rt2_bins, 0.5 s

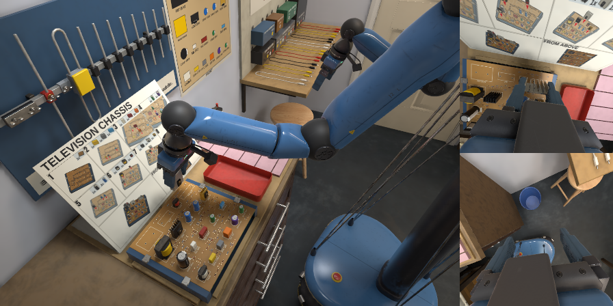R 456 -159 117, 30 0 -96, 0 -100 0, 94. L 530 560 134, 25 5 -97, 20 -98 1, 43. Base. Camera 64 842 707, 49 -53 -69, -76 -64 -4

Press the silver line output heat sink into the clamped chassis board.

0 128 128 128 128 128 128 0 110 183 117 128 128 128 165 128 128 128
